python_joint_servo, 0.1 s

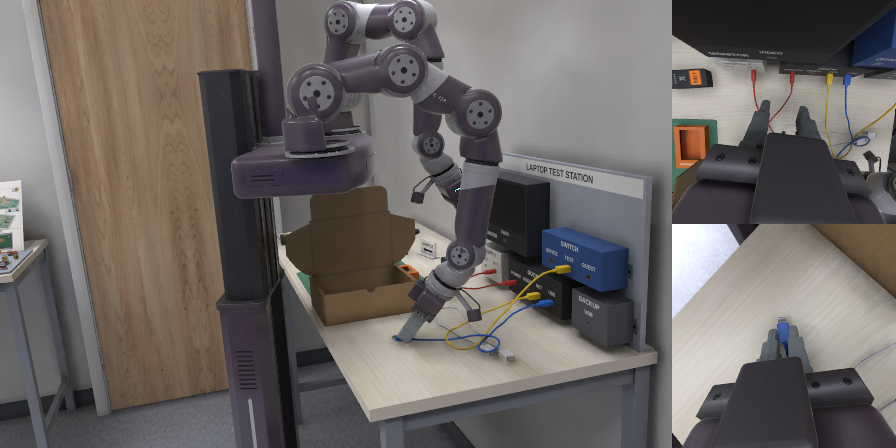R joints -11 80 31 81 -143 -26 -12, 205 -101 18, -56 15 -82, 27 96 0, 16. L joints -24 17 66 100 36 -29 1, 372 118 200, 45 11 -89, 21 -98 -1, 39. Torso joints 908. Base. Camera 219 -1294 540, -12 97 -22, 99 11 -7
right.servo_j([-0.197, 1.390, 0.532, 1.419, -2.494, -0.446, -0.208])
right.gripper.move(0.016)
left.servo_j([-0.427, 0.290, 1.149, 1.741, 0.627, -0.510, 0.018])
left.gripper.move(0.039)
torso.move(0.908)
base.move(0.000, 0.000, 0.000)

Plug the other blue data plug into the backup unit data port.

right.servo_j([-0.188, 1.360, 0.543, 1.443, -2.478, -0.445, -0.216])
right.gripper.move(0.000)
left.servo_j([-0.397, 0.255, 1.220, 1.725, 0.393, -0.527, 0.033])
left.gripper.move(0.036)
